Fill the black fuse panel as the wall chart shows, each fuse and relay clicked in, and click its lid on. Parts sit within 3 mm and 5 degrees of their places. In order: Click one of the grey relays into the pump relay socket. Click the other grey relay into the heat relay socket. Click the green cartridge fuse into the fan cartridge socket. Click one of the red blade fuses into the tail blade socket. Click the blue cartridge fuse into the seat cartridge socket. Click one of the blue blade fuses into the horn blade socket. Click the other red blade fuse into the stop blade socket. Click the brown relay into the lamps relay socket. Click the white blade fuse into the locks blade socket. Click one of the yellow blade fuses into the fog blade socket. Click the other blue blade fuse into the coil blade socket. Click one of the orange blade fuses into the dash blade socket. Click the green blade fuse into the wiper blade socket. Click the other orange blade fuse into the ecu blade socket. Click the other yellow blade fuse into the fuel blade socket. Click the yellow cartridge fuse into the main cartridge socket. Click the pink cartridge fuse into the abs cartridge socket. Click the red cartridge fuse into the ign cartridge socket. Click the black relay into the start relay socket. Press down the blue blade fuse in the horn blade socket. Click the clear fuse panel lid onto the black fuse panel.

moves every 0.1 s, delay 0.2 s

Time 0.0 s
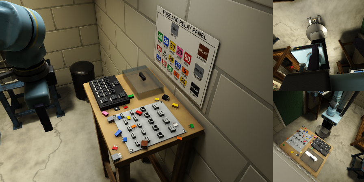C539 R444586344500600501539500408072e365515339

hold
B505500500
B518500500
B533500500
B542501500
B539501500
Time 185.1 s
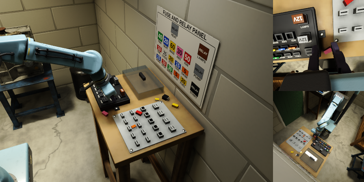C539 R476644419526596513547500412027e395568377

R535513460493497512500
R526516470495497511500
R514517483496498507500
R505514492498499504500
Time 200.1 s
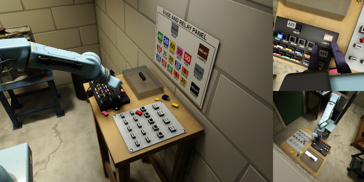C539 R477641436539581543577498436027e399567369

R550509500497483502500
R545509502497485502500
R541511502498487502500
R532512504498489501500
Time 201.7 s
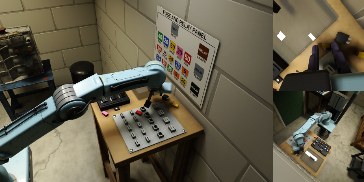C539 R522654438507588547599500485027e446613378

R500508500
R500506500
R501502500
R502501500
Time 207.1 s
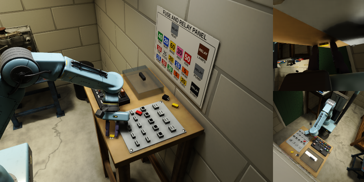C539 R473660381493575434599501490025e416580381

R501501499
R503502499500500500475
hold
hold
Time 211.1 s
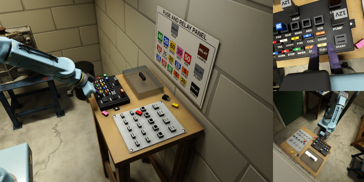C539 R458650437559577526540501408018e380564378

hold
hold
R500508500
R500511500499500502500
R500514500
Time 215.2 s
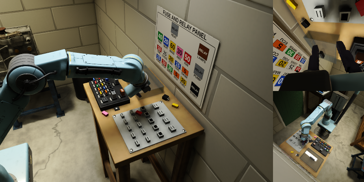C539 R517639425535582545416548477038e422582374

R546510494519525515500
R546512492519526515500
R540516495518525514500
R534520496517523514500
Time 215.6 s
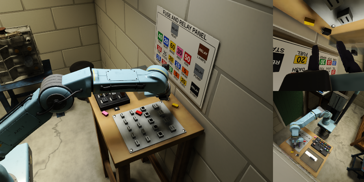C539 R538642421535576554406526523038e439600373

R522519497513517510500
R511518498508510505500
R503509500503504502500
hold
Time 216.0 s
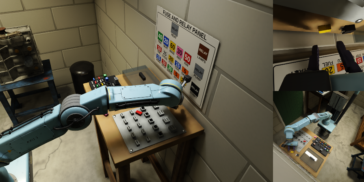C539 R550650419538570560415501553038e451618371

R500501500500500500500
R499500500
hold
R500500501500500500497
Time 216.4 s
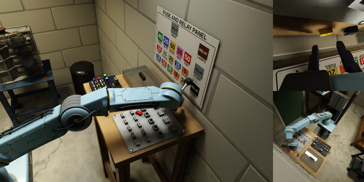C539 R550652419539570560416499555038e451619371

R500506503
R499512506
R499513505
R500511502
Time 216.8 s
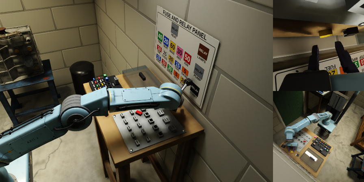C539 R550653420539570560416499555035e451619371

R500510500
R500510500
R500507500
R500505499
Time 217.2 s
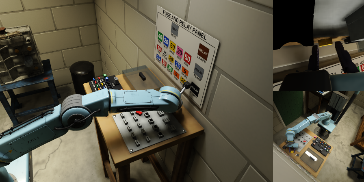C539 R550659421538570560416499555035e451620372

R499503500
R498501501
hold
R499501501500499500500
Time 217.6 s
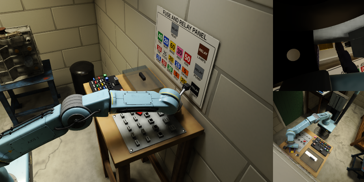C539 R550660421539570560416499555035e451620372

hold
R500501500500500500490
R500501500500500500465
hold
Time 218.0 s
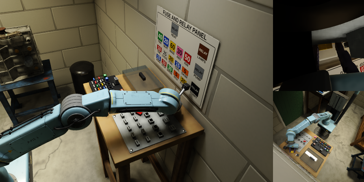C539 R550660421539570560416499554035e451619372

hold
hold
hold
hold
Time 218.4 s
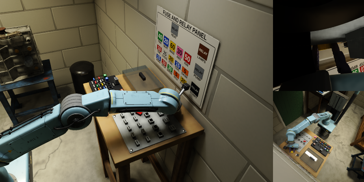C539 R549660422539570561416499554027e451619372

hold
R500493500
R499486500
R490484497500502500500
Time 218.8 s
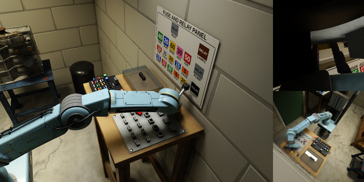C539 R549660421538570560416499554027e451619372

R481487494500504500500
R475488492500504500500
R471492491500504500500
R466494489500504500500
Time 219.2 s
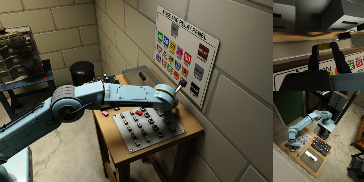C539 R544654420541570559418499557027e446610372

R461495487499504500500
R457497486499505501500
R452498485500505501500
R447499483500506501500
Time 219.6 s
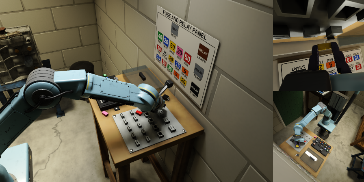C539 R529652415545570556422500562027e433591368

R442500480500506501500
R438502480500506501500
R441503481500506500500
R444505483500506500500
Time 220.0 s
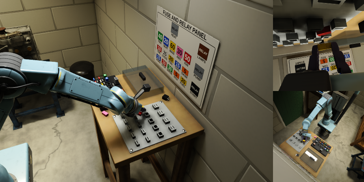C539 R505651408549570552428500569027e416575361

R452506485500506501500e469484482
R460507487499505501500e473488492
R466508489499504501500e475491503
R470509491500504500500e478493507
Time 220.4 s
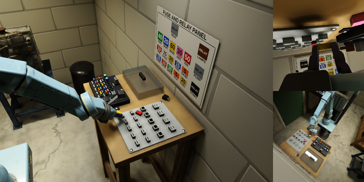C539 R482653401554570547434500575027e400565353

R479512494501504500500
R487515496500503500500
R495513498
R499508499
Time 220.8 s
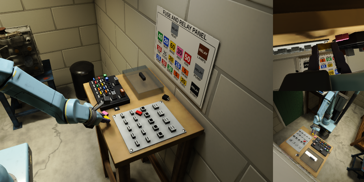C539 R471657397556570544438500578027e391562355

R500505500
R500503500500500500510
R500502500500500500507
hold
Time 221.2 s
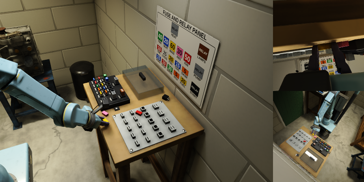C539 R470661397557570543439500579027e392562357

hold
hold
hold
R499493502
R500486501500498500490
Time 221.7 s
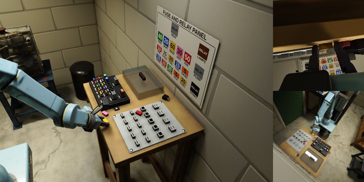C539 R470661396557570543439500580033e392562357

R502487500500493500500
R502494501500488500500
R500498502500486500500
R500498502500484500500e509502490
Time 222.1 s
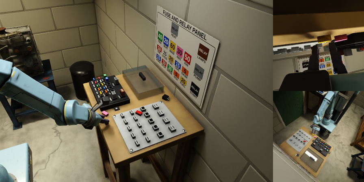C539 R471656397554570547434500575023e391561354

R500498503500480500500
R501499503500477500500
R500499504500475501500e517506501
R501499504500471501500e521509504
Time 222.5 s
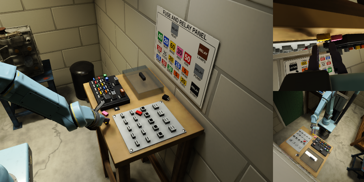C539 R471655398542570558419500559023e394562350

R500499505500465500500
R501500503500461500500
R500500502500458500500
R500501502500458500500
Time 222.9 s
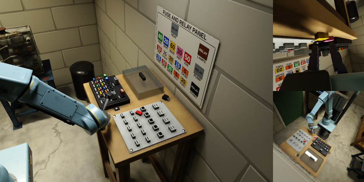C539 R471655400508570571401500511023e404566350

R500501501500460500500
R500502501500467500500
R499503500500478500500
R499507500500487500500
